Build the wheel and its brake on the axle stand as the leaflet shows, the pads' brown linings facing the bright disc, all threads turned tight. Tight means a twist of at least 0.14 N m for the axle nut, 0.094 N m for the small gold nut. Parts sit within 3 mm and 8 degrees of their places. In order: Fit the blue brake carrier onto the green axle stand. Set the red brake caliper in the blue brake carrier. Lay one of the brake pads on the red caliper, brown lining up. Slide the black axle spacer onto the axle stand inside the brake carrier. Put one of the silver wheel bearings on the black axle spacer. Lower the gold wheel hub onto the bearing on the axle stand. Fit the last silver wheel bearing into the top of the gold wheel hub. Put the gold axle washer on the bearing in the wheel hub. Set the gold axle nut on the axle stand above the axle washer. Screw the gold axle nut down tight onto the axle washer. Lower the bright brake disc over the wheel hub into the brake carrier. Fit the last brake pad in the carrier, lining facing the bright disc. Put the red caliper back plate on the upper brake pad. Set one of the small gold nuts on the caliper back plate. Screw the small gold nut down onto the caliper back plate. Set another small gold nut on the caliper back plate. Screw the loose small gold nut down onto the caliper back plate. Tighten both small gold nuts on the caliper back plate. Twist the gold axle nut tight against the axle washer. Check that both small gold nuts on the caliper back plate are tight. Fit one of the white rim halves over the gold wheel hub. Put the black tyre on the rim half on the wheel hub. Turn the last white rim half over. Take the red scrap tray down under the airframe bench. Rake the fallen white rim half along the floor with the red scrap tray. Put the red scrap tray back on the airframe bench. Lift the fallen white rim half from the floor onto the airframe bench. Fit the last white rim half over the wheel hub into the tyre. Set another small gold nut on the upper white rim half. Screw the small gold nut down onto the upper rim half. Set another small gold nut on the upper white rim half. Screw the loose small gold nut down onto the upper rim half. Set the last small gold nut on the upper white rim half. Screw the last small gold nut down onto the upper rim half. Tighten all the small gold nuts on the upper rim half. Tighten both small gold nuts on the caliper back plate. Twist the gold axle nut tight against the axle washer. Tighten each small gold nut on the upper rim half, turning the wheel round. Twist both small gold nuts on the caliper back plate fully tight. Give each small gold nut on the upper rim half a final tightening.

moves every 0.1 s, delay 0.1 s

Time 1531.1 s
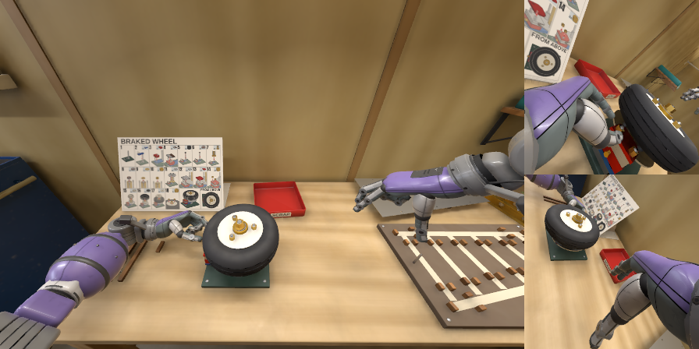C535 R568567314500600500429500571096t515488623i523606624m506606625r490540566e619558245 L456607336590518460459500409013t515473624i515433625m507456574r490460566e410582264 E500534

L494499485500480499500
L496500485500480499500
L496499485500480500500
L497499485500480500500
L497499485500479499500
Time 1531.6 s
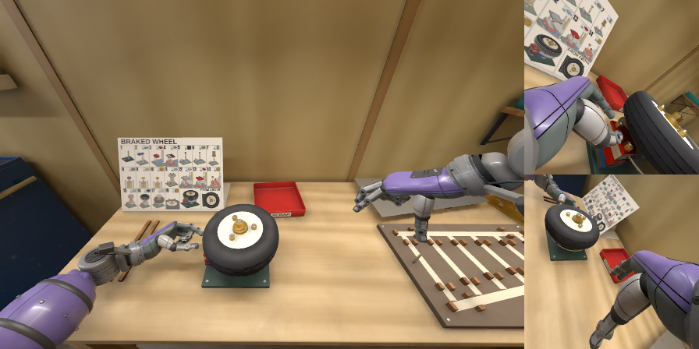C535 R568568314500600500429500571096t515488623i523606624m506606625r490540566e619558245 L454606330598518495494500400013t515473624i515433625m507456574r490460566e399585238 E500534

L499501486500480499500
L501501487500480500500
L503500487500480500500
L505500487500480499500
L506501487501480500500
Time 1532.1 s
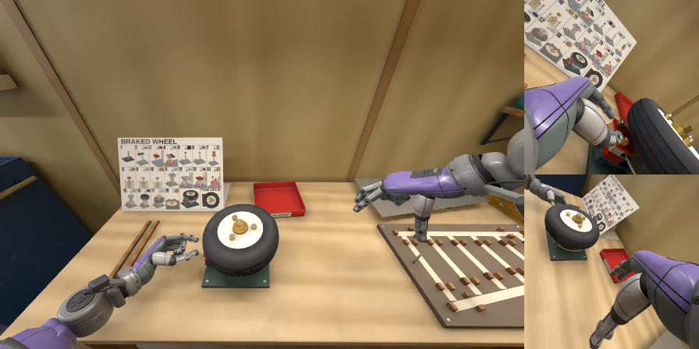C535 R568568314500600500429500571096t515488623i523606624m506606625r490540566e619558245 L454606324594518530531500405013t515473624i515433625m507456574r490460566e398585217 E500534

L507501488501480500500
L507501488500480500500
L507501488500480499500e517509479
L507501488500480500500e526514478
L509501490500481500500
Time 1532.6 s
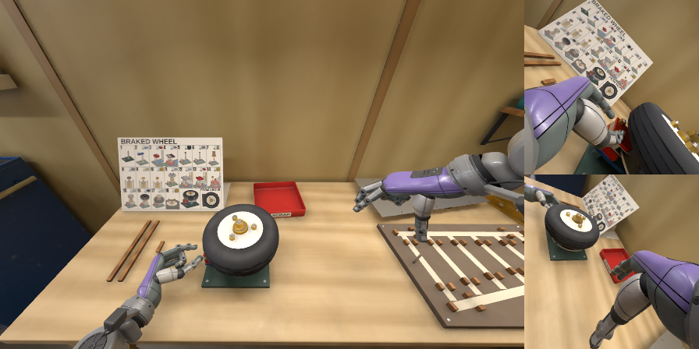C535 R568567314500600500429500571096t515488623i523606624m506606625r490540566e619558245 L456606318577517561562500422013t515473624i515433625m507456574r490460566e403587205 E500534

L511501497500486500500
L512502504500491500500
L508501506
hold
L500501500
